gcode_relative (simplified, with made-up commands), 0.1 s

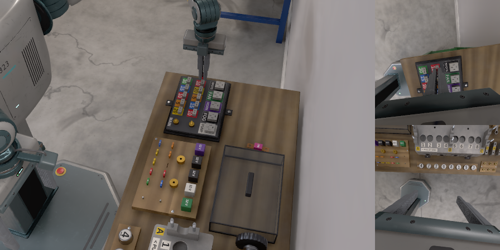R 382 -364 317, 0 0 -100, 0 -100 0, 128. L 510 378 44, -1 0 -100, 99 11 -1, 4. Camera 798 -664 1085, -20 60 -77, 95 32 0

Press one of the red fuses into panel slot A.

T2 G91 G1 X-0.3 Y0.7 Z-1.9 A0.0 B0.0 C0.0 S0.3
